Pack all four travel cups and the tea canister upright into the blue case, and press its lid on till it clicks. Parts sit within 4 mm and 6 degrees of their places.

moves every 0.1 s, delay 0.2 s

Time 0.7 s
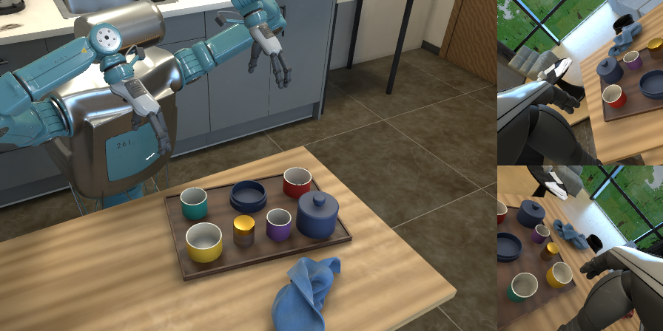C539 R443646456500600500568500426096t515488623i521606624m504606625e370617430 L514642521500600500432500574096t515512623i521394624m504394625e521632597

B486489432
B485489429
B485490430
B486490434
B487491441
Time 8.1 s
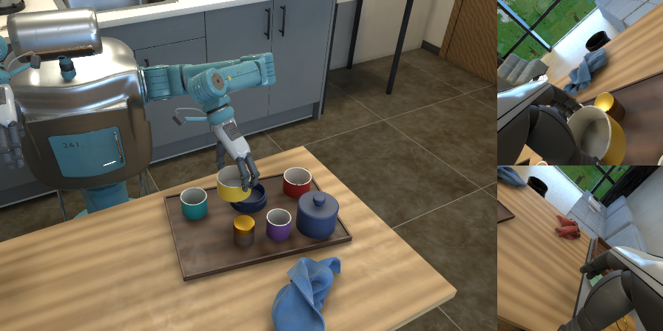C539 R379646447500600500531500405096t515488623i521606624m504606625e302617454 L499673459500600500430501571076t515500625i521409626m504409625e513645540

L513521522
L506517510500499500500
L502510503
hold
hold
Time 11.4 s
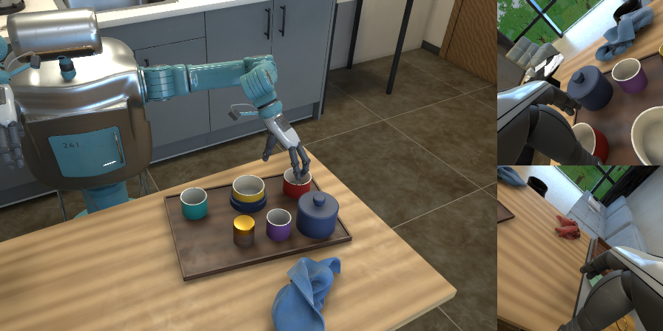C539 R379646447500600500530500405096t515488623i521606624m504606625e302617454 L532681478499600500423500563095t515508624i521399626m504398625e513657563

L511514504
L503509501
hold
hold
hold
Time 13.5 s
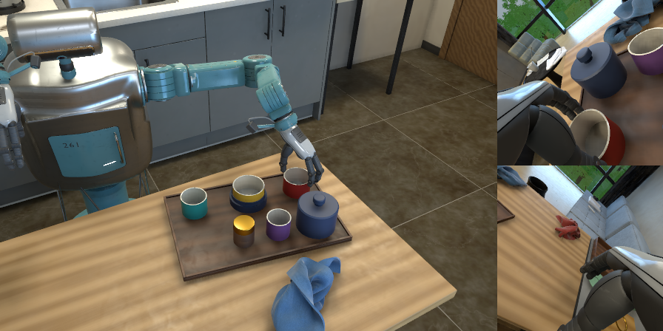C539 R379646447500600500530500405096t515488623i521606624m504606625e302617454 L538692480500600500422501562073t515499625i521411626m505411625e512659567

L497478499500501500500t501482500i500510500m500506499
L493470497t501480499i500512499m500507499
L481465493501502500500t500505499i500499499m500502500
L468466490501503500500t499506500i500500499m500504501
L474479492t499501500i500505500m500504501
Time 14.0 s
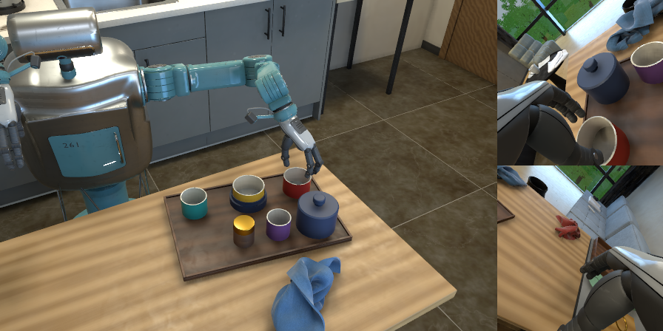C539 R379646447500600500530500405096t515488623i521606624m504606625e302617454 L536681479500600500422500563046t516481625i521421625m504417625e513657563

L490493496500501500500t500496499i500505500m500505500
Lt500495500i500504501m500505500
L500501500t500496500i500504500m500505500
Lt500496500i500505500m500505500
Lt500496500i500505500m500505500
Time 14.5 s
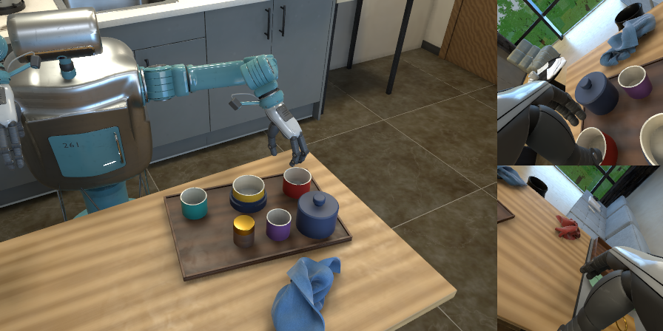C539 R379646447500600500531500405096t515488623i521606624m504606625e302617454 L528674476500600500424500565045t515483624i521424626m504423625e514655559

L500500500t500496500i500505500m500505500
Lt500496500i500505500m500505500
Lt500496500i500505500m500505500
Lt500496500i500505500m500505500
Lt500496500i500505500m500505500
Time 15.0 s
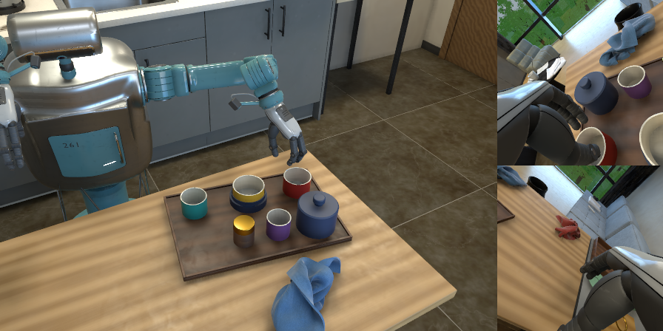C539 R379646447500600500530500405096t515488623i521606624m504606625e302617454 L528674476500600500424500565031t515478624i521432625m504431625e514655560

Lt500495500i500505500m500505500
Lt500495500i500505500m500505500
Lt500495500i500505500m500505500
Lt500495500i500505500m500505500
Lt500495500i500506500m500505500
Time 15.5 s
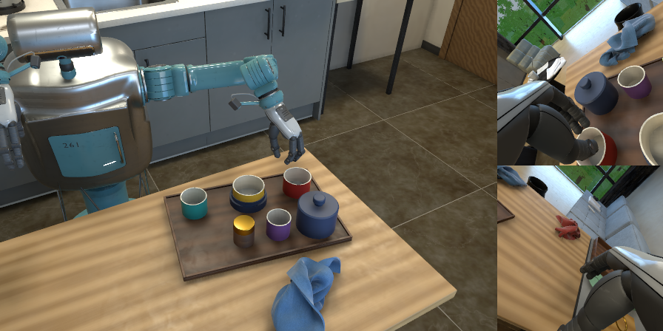C539 R379646447500600500530500405096t515488623i521606624m504606625e302617454 L528674476500600500424500565016t516471624i521440626m504439626e514655559

Lt500495500i500506500m500506500
Lt499495500i500506500m500506500
Lt499495500
L501501500t500503500i500493500m500493500
L504504502t500510500i500491499m500489500
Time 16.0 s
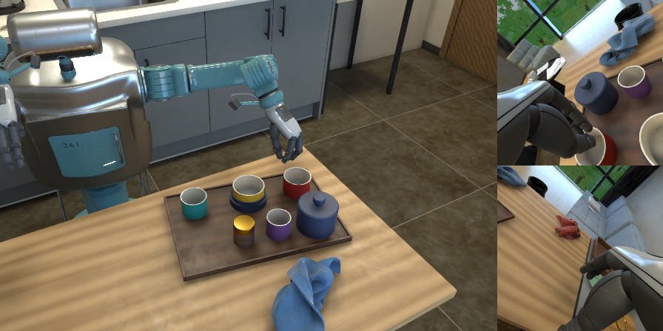C539 R379646447500600500530500405096t515488623i521606624m504606625e302617454 L528674476500600500424500565001t515463625i521448626m504448626e514655559

L509508503500499500500t500515500i500481500m500485500
L515514505t500517500i500479500m500485500
L520519507500498500500t500518500i500480500m500484500
L520522507500497500500t500518500i500481500m500482500
L516521506t500518499i500482499m500482500
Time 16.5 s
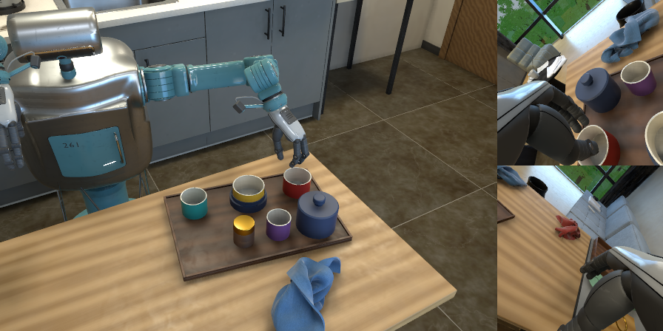C539 R379646447500600500530500405096t515488623i521606624m504606625e302617454 L532678478500600500423500564036t515479625i521427626m504430626e513657563

L510516503500499500500t500517500i500483500m500480500
L505510502t500513500i500487500m500483500
Lt500509500
Lm500495499
Li500499500
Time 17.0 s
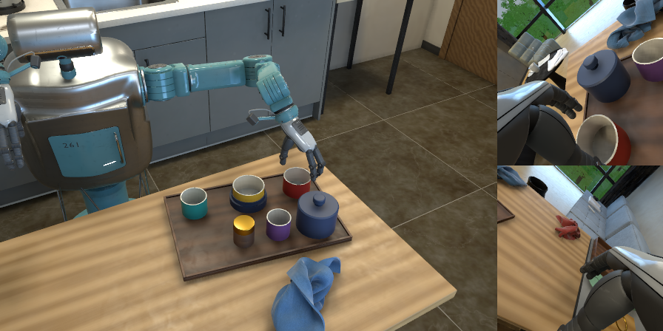C539 R379646447500600500530500405096t515488623i521606624m504606625e302617454 L539687480500600500422500562091t515506625i521399626m504401626e513658566

hold
L499502500t500496500i500503500m500504500
L499508499t500495500i500502500m500505500
L500513500t500495500i500501499m500505500
L501513500t500496500m500505500
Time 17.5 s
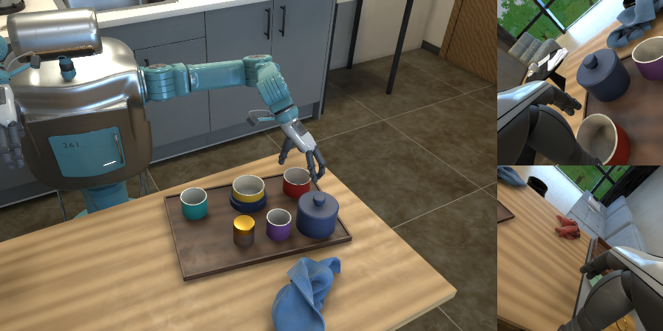C539 R379646447500600500530500405096t515488623i521606624m504606625e302617454 L538687480500600500422500562089t515505624i521402627m504400625e513658566

L500510500t500495500i500496498m500505500
Lt500495500i500496498m500505500
Lt500495500i500491498m500505500
L500500500t500495500m500505500
Lt500501500m500505500
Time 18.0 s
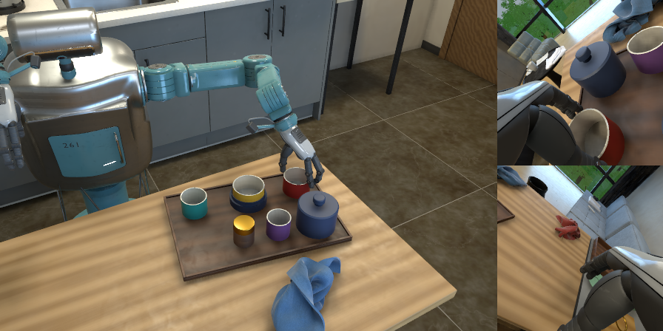C539 R379646447500600500530500405096t515488623i521606624m504606625e302617454 L538692480500600500422500562076t515498624i521405627m504408625e512659567

Lt500498500i500498499m500501500
Lt500489500i500504501m500503500
Lt501480500i500509502m500504500
Lt500480499i500508501m500507499
Lt500482499i500506501m500511499
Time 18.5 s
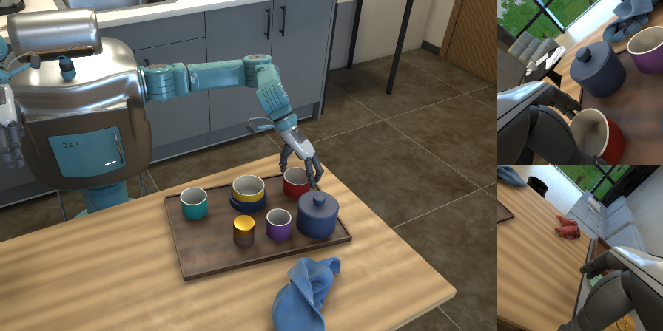C539 R379646447500600500530500405096t515488623i521606624m504606625e302617454 L538692480500600500422500562072t516494624i521404627m504410625e512659567

L500498500
L500493500
L499485499
L496475498
L489467496500502500500
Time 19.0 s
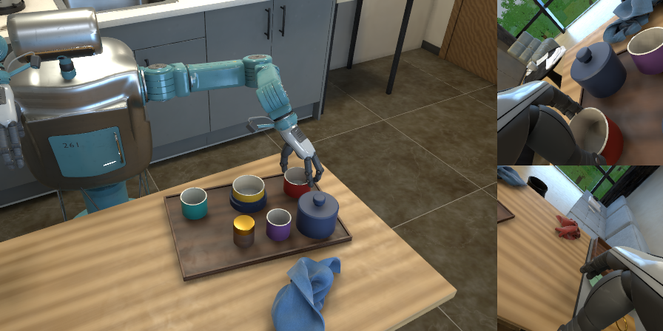C539 R379646447500600500530500405096t515488623i521606624m504606625e302617454 L538690480500600500422500562069t516493625i521407628m504410625e513658566

L477464492500503500500
L465468488500503500500
L455480485500503500500
L451491483500503500500
L451499483500503500500e502491479
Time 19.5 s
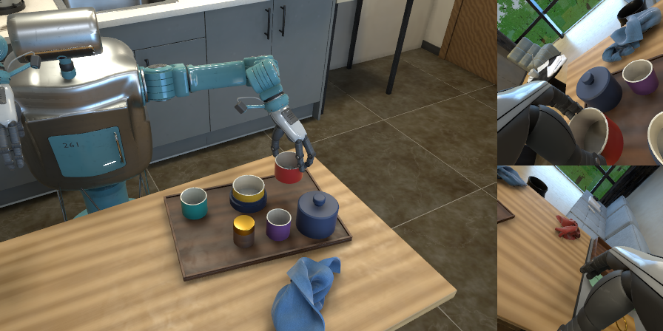C539 R379646447500600500530500405096t515488623i521606624m504606625e302617454 L526674476500600500424500565069t516493625i521407628m504410625e514655558

L458504486500503500500e501491481
L473508491t499481498i500503500m501510499e501495489
L486509495500501501500
hold
hold
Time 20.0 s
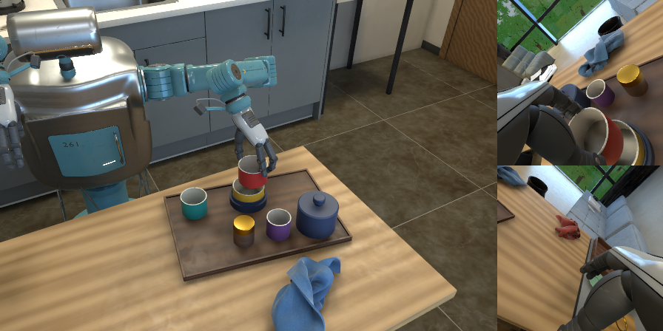C539 R379646447500600500530500405096t515488623i521606624m504606625e302617454 L506675469501600500427501568069t515493625i521407628m504410625e514652550

L500500500
hold
L500501500
L499503501498500501500
L499506502
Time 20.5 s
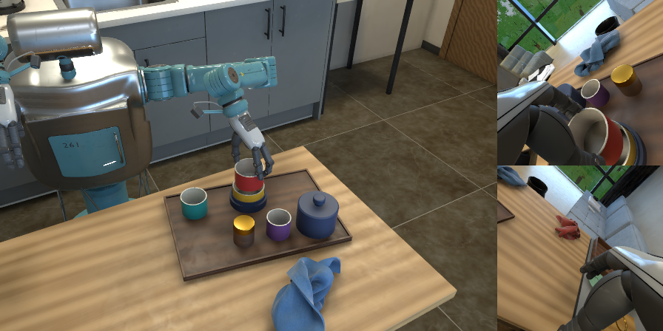C539 R379646447500600500530500405096t515488623i521606624m504606625e302617454 L505676469500600500427500568069t515493624i521407628m504410625e514652550

L500507502
L500509500499500500500
L500513500
L500516500
L500518500
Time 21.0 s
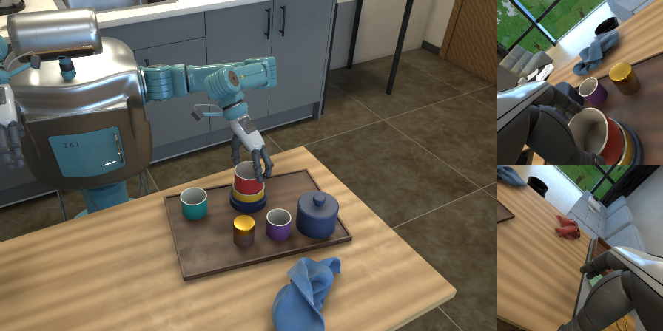C539 R379646447500600500530500405096t515488623i521606624m504606625e302617454 L505680469499600497427501568069t515493624i521407628m504410625e514654553

L500517500
L500512501
L500507500
hold
hold
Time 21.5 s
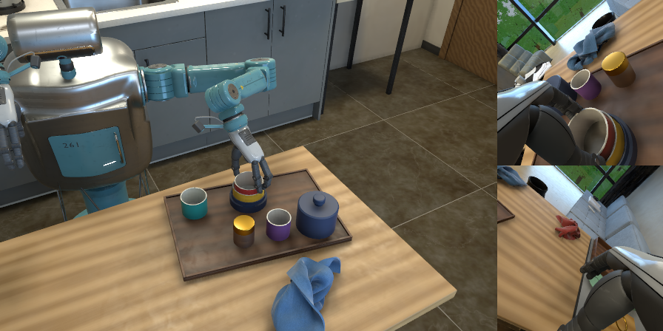C539 R379646447500600500530500405096t515488623i521606624m504606625e302617454 L505688470499600497427501568069t515493624i521407628m504410625e514656555

hold
Lt501489500i500502501m500506500
L500499500t500498500i500500501m500501500
Lt500501500i500499500m500499500
L499498500t500502500i500499500m500499500
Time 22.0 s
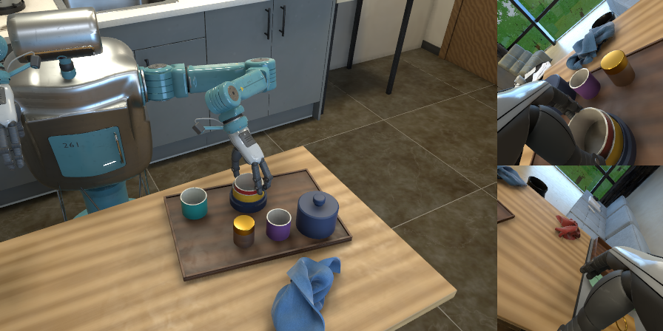C539 R379646447500600500530500405096t515488623i521606624m504606625e302617454 L505688470499600497427501568071t515494624i521407628m504409625e514656555

L498495500t500502500m500498500
L496491499t500502500m500498500
L490487497t500507500i500496499m500494500
L482487494501501500500t500508500i500492498
L470490490501503500500i500491498
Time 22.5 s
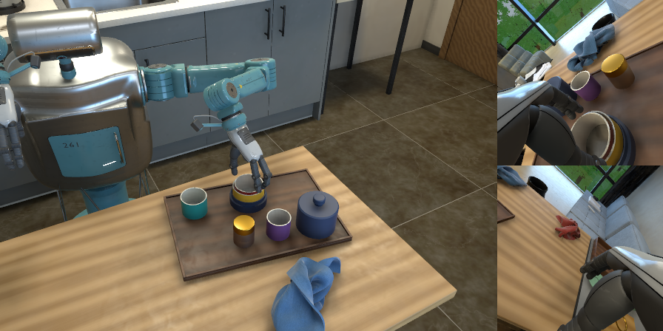C539 R379646447500600500530500405096t515488623i521606624m504606625e302617454 L503685469499600497427501568078t515498624i521405627m504405626e514655553

L460494486501504500500
L454499484501503500500i500497499e496486462
L454503484501503499500i500499500
L457504486501503499500i500501500
L463507488501503500500
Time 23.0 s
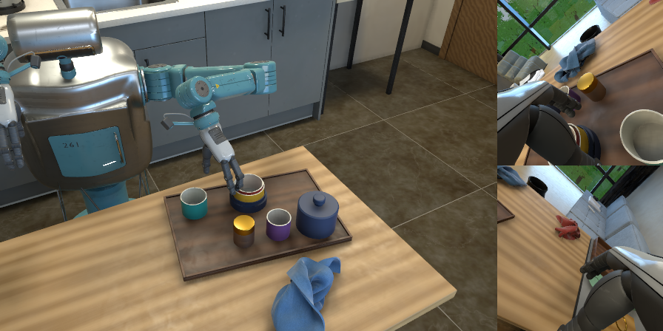C539 R379646447500600500530500405096t515488623i521606624m504606625e302616454 L482682462500600499431501572089t515504624i521398626m504402625e513649535

L475509492i500503500
L487509496
L495506498
hold
L500500500
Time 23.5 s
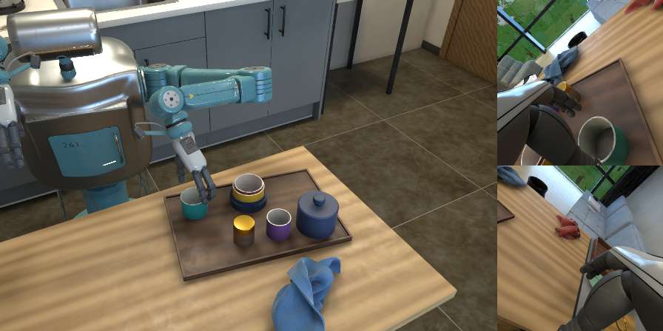C539 R379646447500600500530500405096t515488623i521606624m504606625e302616454 L470686459500600500433500574087t515504624i521402626m504402625e509648524

hold
L501501500500501500500t500497500i500502500m500502500
L501506500t500495500i500504500m500505500
L500511501t500495500
L500513501t500495500i500503500m500505500
L500511500t500495500i500503500m500505500
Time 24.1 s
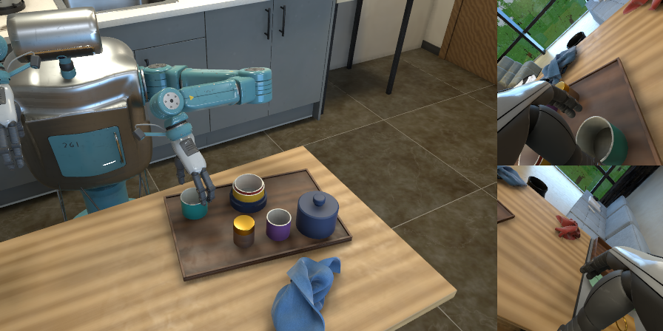C539 R379646447500600500530500405096t515488623i521606624m504606625e302617454 L470688459500600500434500575080t515500624i521405626m504406625e510649524

L500506500t500496500i500503500m500505500
Lt500496500i500503500m500505500
Lt500496500i500503500m500505500
Lt500496500i500503500m500505500
Lt500496500i500503500m500505500
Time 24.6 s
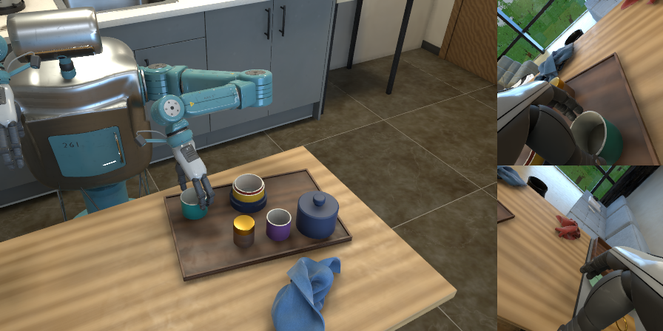C539 R379646447500600500530500405096t515488623i521606624m504606625e302617454 L470691459500600500434500575068t515494624i521410626m504413625e510651524

Lt500501500i500503500m500500499
Li500504500m500499500
hold
Li500499500
Lt500492500i500503500m500503500
L500495500t501484499i500508499m500505499
L501490500t501479498i500513499m500507499
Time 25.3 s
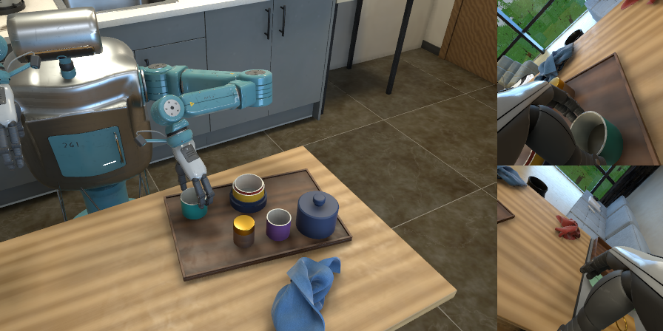C539 R379646447500600500530500405096t515488623i521606624m504606625e302617454 L470691459500600500434500575064t515493624i521414626m504415626e510651524

L503483501e499489503
L505477502t501479498i500514499m500509499
L513470504
L523466507
L533470511
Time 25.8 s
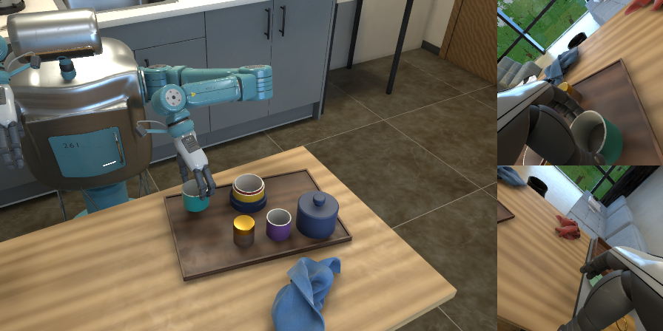C539 R379646447500600500530500405096t515488623i521606624m504606625e302617454 L473681460500600500434500575060t515491624i521415625m504416625e510646527

L540478513
L544486514
L545491514
L542498513
L536503511
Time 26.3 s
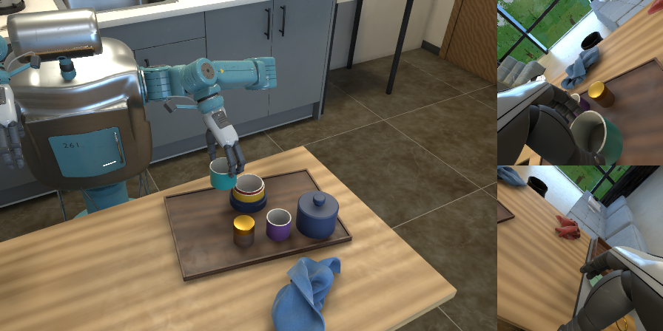C539 R379646447500600500531500405096t515488623i521606624m504606625e302617454 L494670466500600500434500575060t515491624i521416625m504417625e514649543

L523508507
L511510503
L504507501
hold
hold
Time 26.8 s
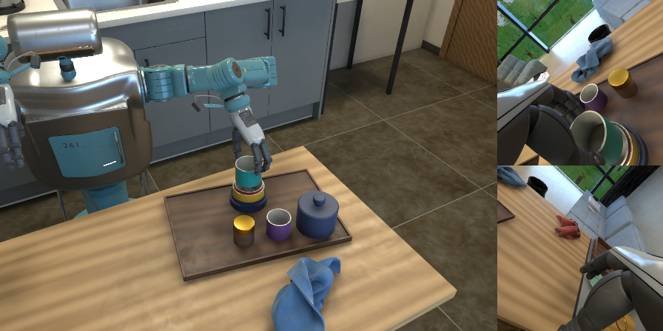C539 R379646447500600500530500405096t515488623i521606624m504606625e302617454 L505674469500600500434500575060t515491624i521416625m504417625e514653551

hold
L499502500
L499505501501500500500
L500507501
L500508500
L500512500
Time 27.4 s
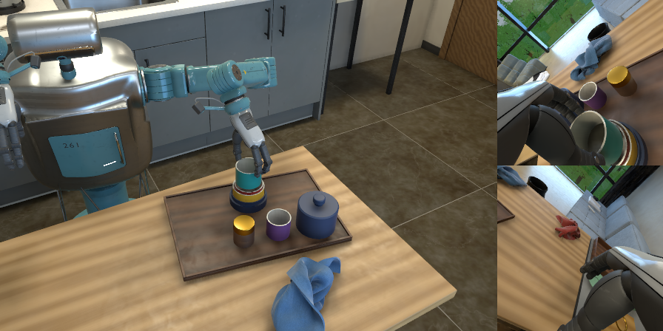C539 R379646447500600500530500405096t515488623i521606624m504606625e302617454 L505676470500600501434500575060t515491624i521416625m504417625e514653552

L500517500
L499519500
L499519500
L499514499
L500509499
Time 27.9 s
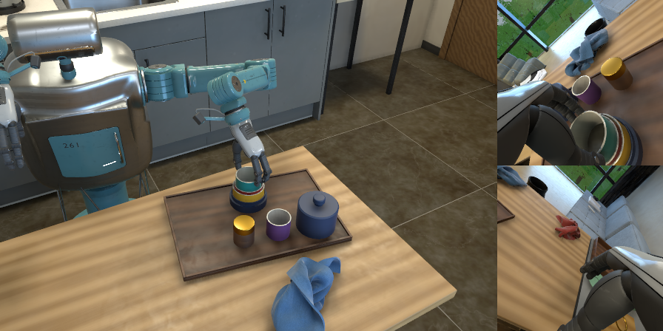C539 R379646447500600500530500405096t515488623i521606624m504606625e302617454 L505684470500600501434500575060t515491624i521416625m504417625e514655554

L500504500
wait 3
Lt500489500i499507500m501504500
Lt500499500i500501500m500501500
Lt500501500i500499500m500499500
L500499500t500501500i500498500m500498500
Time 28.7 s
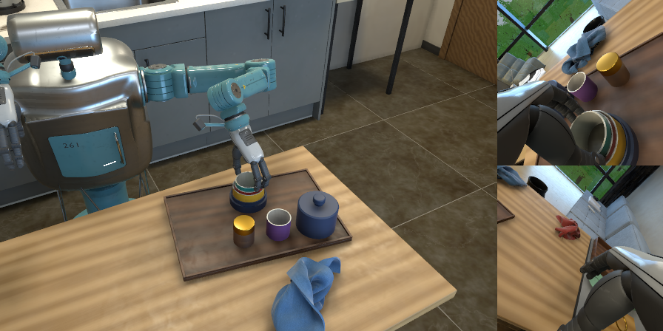C539 R379646447500600500530500405096t515488623i521606624m504606625e302617454 L505687469500600501434500575061t515492625i521415625m504416626e514656554

L501495499t500501500i500498500m500497500
L502490497t500502500i500497500m500497500
L505487491t500507500i500492500m500492500e501492492
L510486484500501500500i500494500
L517488474499502500500i500496500
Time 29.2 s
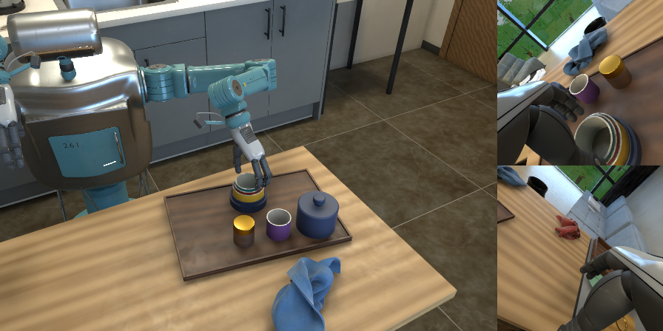C539 R379646447500600500530500405096t515488623i521606624m504606625e302617454 L506683468500600501434499575071t515496625i521410626m504411626e514654552

L523492465499503500500
L526497460500504500500
L526502459500504500500
L524508462499503499500
L520512469499502499500
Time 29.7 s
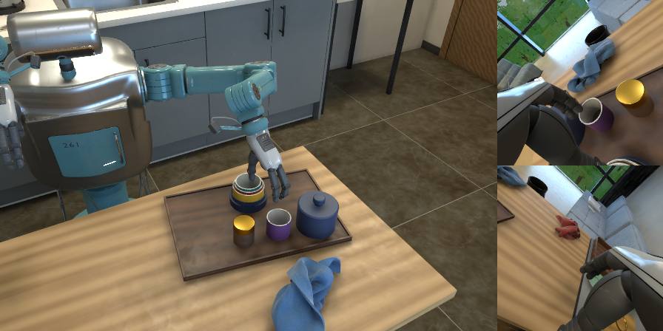C539 R379646447500600500530500405096t515488623i521606624m504606625e302617454 L517680450499600501438499578079t515501625i521406626m504407625e513652538

L513514480499502499500e497499486
L507512490e499500496
L502507498
hold
L500500500
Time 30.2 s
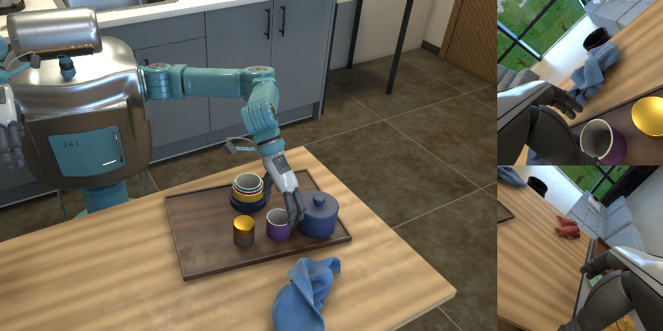C539 R379646447500600500530500405096t515488623i521606624m504606625e302617454 L523686440500600500440500580079t515501625i521406626m504407625e512652531

hold
L500501500t500498500i500502500m500503500
L500507500t500496500i500504500m500505500
L500512500t500496500i500504500
L500513500t500496500i500504500m500505500
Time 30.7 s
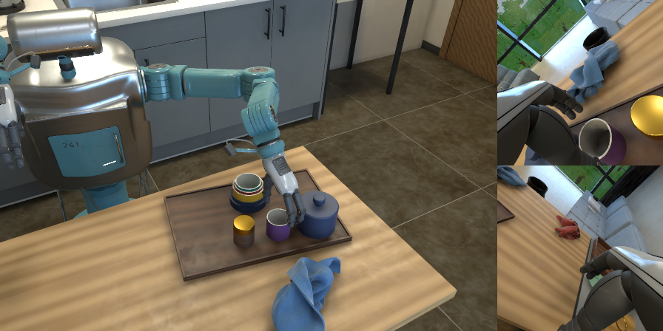C539 R379646447500600500530500405096t515488623i521606624m504606625e302616454 L523687440500600500440500580075t515499625i521408626m504409625e512653532

L500510500t500496500i500505500m500505500
L500506500t500496500i500505500m500505500
L500502500t500496500i500505500m500505500
Lt500496500i500505500m500505500
Lt500496500i500505500m500505500
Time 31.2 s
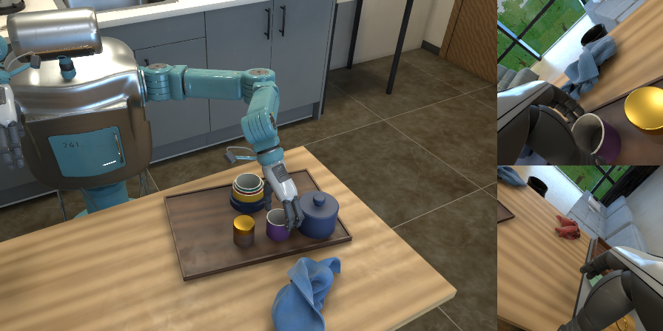C539 R379646447500600500530500405096t515488623i521606624m504606625e302617454 L523691440500600500440500580062t515493625i521415625m504417626e513654532

Lt500496500i500505500m500505500
Lt500496500i500505500m500505500
Lt500497500i500502500m500501500
Lt500489499i500506499m500503499
Lt501481498i499510498m500505498
L500499500t501479497i499512498m501507498
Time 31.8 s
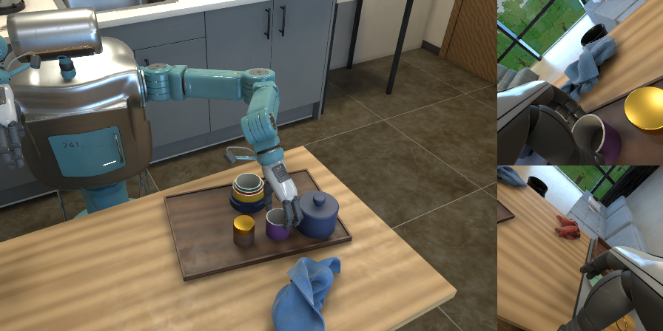C539 R379646447500600500530500405096t515488623i521606624m504606625e302617454 L523691440500600500440500580054t515490625i521421626m504421626e513654532

L500495500t501478497i499514498m501509498
L500489500
L499482502t501479497
L497476504500499500500
L494468509500498500500
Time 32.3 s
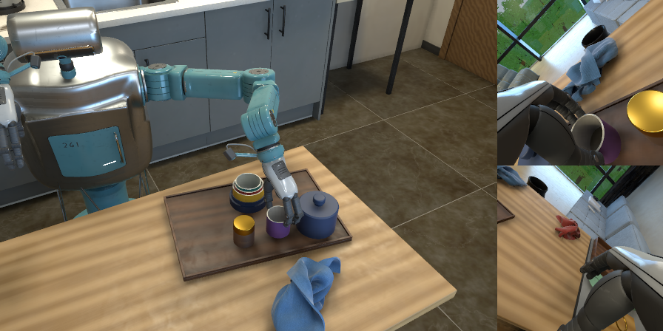C539 R379646447500600500530500405096t515488623i521606624m504606625e302617454 L523687440500600500440500580052t515489624i521421625m504422625e512653532

L490463516500497500500
L484466526500497500500
L479474533501497500500
L476483538e504496527
L475491540500498501500
